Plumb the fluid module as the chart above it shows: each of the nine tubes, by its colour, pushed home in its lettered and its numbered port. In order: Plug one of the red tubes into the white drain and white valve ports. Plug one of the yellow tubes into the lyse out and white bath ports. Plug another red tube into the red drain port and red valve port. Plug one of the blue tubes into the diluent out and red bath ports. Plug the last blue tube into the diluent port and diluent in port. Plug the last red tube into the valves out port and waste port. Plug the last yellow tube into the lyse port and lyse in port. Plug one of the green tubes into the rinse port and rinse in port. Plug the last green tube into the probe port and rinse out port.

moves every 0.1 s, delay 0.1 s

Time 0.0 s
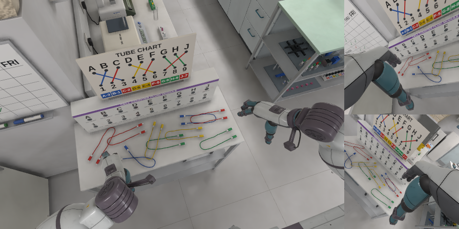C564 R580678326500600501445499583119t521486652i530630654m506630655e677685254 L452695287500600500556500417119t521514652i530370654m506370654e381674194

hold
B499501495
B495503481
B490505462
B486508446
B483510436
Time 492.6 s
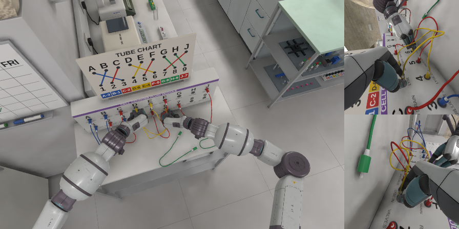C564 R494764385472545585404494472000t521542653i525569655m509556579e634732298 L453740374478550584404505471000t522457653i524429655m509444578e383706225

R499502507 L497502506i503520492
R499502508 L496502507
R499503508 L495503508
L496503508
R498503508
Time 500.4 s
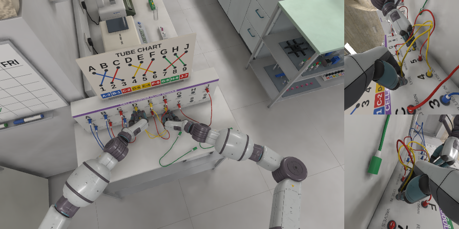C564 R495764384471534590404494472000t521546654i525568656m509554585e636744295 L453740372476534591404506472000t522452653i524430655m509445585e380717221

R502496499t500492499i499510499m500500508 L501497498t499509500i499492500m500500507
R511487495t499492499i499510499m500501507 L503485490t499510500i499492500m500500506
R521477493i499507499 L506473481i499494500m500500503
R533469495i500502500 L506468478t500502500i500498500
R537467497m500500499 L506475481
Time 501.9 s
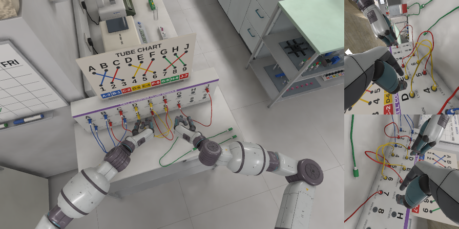C564 R520740359521541589404491527007t521539653i524578655m509555593e644736292 L464736355486541590402505482007t521462653i523422655m509446593e376710214

R508520465496531501500e454510522 L515514485496506499500
R509522466496531501500 L515514485496506499500
R508521467496531501500 L516515485496506499500
R508521468496530501500e449511516 L515514486496506500500
R504517475497523500500e463482515 L512511489496505500500
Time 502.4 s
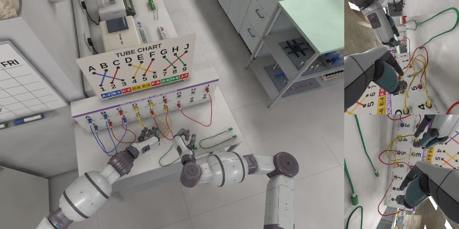C564 R526749343557547568427491568007t521539653i524578655m509555593e627741299 L472743348494546589401505491007t521462653i523422655m509446593e376706213

R503513486498514499500e481449512 L508505494
R503509493498509499500e489435508 L505503496
R505509495498507500500e492440504 L504503496499501500500
R504509494498507501500e490451502 L503503497
R504510494498507501500e489459501 L502505497499502500500
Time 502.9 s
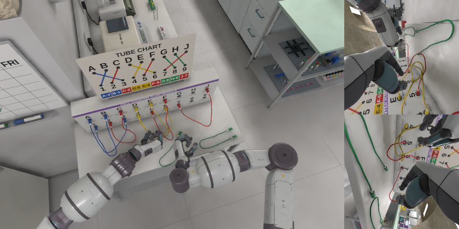C564 R528756335570549552444493583007t521539653i524578655m509555593e615716305 L475746345498549587400505495007t521462653i523422655m509446593e377704213

R503508495498506501500e486463499 L503501498
R504510495498506500500e487468499 L503503497499501499500e501495500
R505515496499505500500e487473499 L504500498499501499500e500499500
R507526498499504500500e488480499 L502505497
R505519501499502501500e492487498
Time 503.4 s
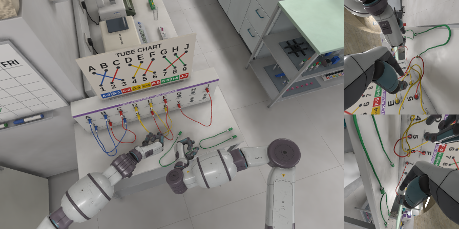C564 R531762333575549545452494587007t521539653i524578655m509555593e610703304 L477747343500550587400506497007t521462653i523422655m509446593e377703213

R502510501e498495500 Le501500500
hold
hold
R499514497e492499501
R496524498499499500500e488497502
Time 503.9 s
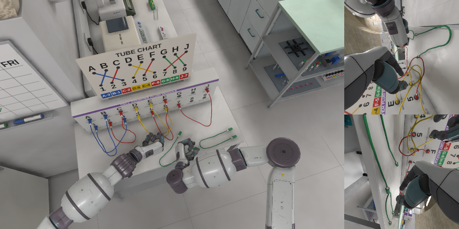C564 R531767333575550543453494588007t521539653i524578655m509555593e608699304 L477747343500550587400505497007t521462653i523422655m509446593e377704213

R496528499e487501502
R497522500500499500500e493506503
R500515499e496507502
Re498499500
hold
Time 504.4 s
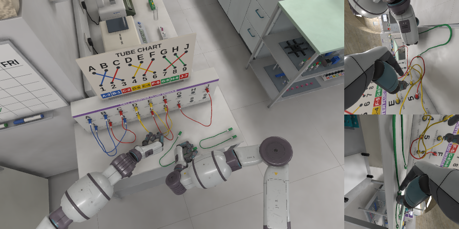C564 R530776333574550544452495587007t521539653i524578655m509555593e603700305 L477747344500550587400506497007t521462653i523422655m509446593e377703213

hold
Ri500499500
Rt500503500i500496500
hold
Rt501504500i501495500
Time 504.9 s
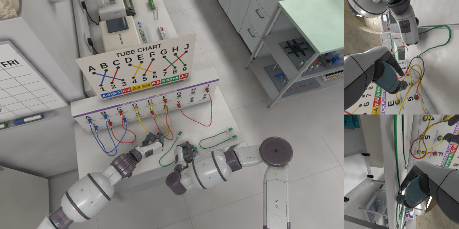C564 R530777332574550544452495587004t521541653i524575655m509555593e603700305 L477747343500550587400506497007t521462653i523422655m509446593e377704213

Rt501503500i501495500
Rt500503500
Rt501500500i500498499
Rt501504499i501494498m500500498
Rt501509497i502490496m500499496
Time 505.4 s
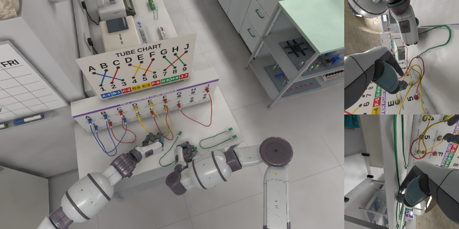C564 R530776332574550544452495587001t521542653i524573655m509555592e603700305 L477747343500550587400506497007t521462653i523422655m509446593e377704213

Rt501505498i501494498
R500501500t501506498i501494498m500500496
Rt501507498i501493498m500500496
Rt501506499i501494499m500500496
Rt501507498i501493498m500500496
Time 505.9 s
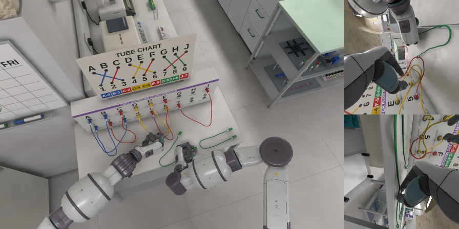C564 R530776332574550544452495587000t521543653i524572655m509554586e603700305 L477747343500550587400506497007t521462653i523422655m509446593e377704213

Rt501508498i502491498m500500496
R500498500t501511497i502489496m500500496 L500499500t500502500i500498500
R500486500m500500496 L501490497t500505500i499495500
R500470501501498500500i501490497m500501497 L502480494499499499500t500506500i499494500
R500453502504493499500t501506499i501494499m500501498e514468489 L503474493494496496500
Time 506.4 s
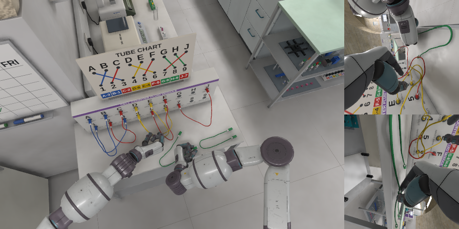C564 R530773333574550544451495587000t521543653i525571654m509554580e604699305 L477745343500550587400506497012t521465653i523419655m509446593e377704213

R501446503506488497500t501505499i501495499e520462486 L504474495489492492500e505483500
R500442505509484496500m500500501e526461482 L504475498484489489500e506480504
R500444507511481496500e533465479 L504477501481487487500e507481507
R500445508511479496500t501506498e542479480 L502481502480486486500e509484506
R499444508511479495500t501507498i501493498e553502483 L501481503480486485500e508484507
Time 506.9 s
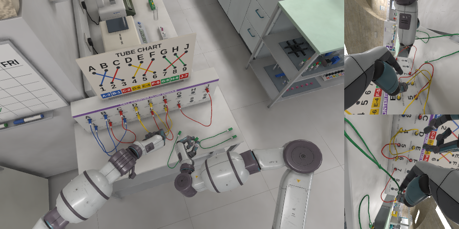C564 R529745336562538568431487571000t521543653i525572655m509555580e615682297 L478733341497570572405520477017t521468653i523416655m509446593e379696213

R500443508511480496500t501509497i501492497m500501499e558521485 L502483503480486485500
R501445509511480496500t501510497i501490496e557525483 L502486503480486486500
R501443510511481496500t501511497i501489496e554523481 L500488505481486486500
R501442510511482496500t502512496i502488496e548517479 L499490506481486486500
R501443509511482496500e543517478 L498494506481486486500
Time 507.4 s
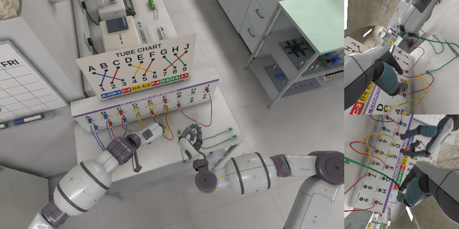C564 R528712341535518592409483538000t521543653i524571655m509556579e645689286 L479726341505591540423529444017t521468653i523416655m509446593e384688218

R501443509510483497500e539513478 L499496507481486486500
R501444510509483497500e534515480 L499499508481486486500
R501443510509484497500 L501499508482487487500
R501444510509484497500e523508483 L504501509483488488500
R500442510508485497500e517505487 L509500509484488488500
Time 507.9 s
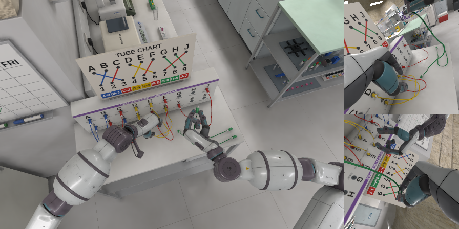C564 R527683346508501600401485508000t521544652i525572655m509556579e661693276 L480725344522597512445522419017t521468653i523416655m509446593e388686224

R500443511507486498500e510505492 L515502510486489489500
R500442512507487498500e507500494 L521503511487490490500
R501442512506488498500e502497497 L527504512488491491500
R501441511506489498500e498495500 L532503513489492492500
R500442511506490498500e493494504 L535504512490493493500
